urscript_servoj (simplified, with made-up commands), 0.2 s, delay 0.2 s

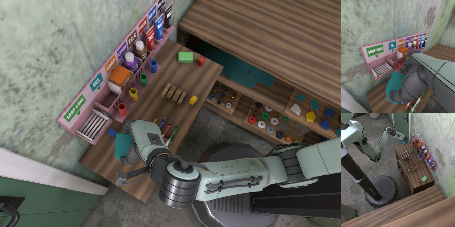R joints -17 5 113 -42 -93 97, 605 5 997, 50 5 -87, 13 -99 1, 39, tips 19 16 149, 19 95 150, 8 53 76, -14 50 68. Torso joints 745. Camera 504 155 1654, -3 -37 -93, -99 -11 7
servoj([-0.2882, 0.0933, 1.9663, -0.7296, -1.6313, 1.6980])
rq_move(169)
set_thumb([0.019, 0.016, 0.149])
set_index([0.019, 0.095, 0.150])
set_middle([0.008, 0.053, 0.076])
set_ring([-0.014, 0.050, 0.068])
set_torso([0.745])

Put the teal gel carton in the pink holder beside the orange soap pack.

servoj([-0.1961, 0.2949, 1.9342, -0.8116, -1.8134, 1.6410])
rq_move(201)
set_thumb([0.020, 0.028, 0.148])
set_index([0.021, 0.084, 0.149])
set_ring([-0.014, 0.052, 0.067])
